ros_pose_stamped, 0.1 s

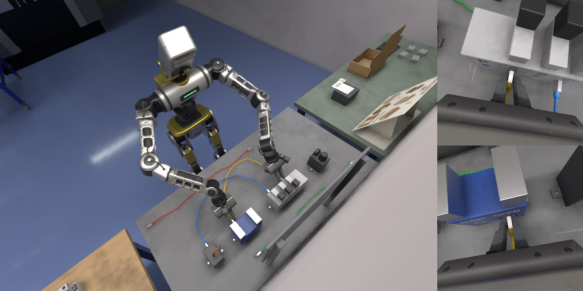R 646 -207 54, 56 0 -83, -1 -100 0, 14. L 648 127 54, 55 0 -83, 0 -100 0, 14. Base. Camera 906 -339 1067, -52 29 -81, 62 78 -12
right_pose: {position: {x: 0.6460, y: -0.2068, z: 0.0544}, orientation: {x: -0.957, y: 0.003, z: -0.292, w: 0.000}}
right_gripper: {position: 0.0141}
left_pose: {position: {x: 0.6477, y: 0.1273, z: 0.0535}, orientation: {x: 0.957, y: -0.001, z: 0.289, w: 0.001}}
left_gripper: {position: 0.0141}
base: {forward: 0.0000, left: 0.0000, turn_left: 0.000}

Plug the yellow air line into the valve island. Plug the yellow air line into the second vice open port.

right_pose: {position: {x: 0.6570, y: -0.2068, z: 0.0543}, orientation: {x: -0.954, y: 0.003, z: -0.299, w: 0.002}}
right_gripper: {position: 0.0000}
left_pose: {position: {x: 0.6582, y: 0.1272, z: 0.0534}, orientation: {x: 0.955, y: -0.001, z: 0.297, w: 0.001}}
left_gripper: {position: 0.0000}
base: {forward: 0.0003, left: 0.0000, turn_left: 0.000}
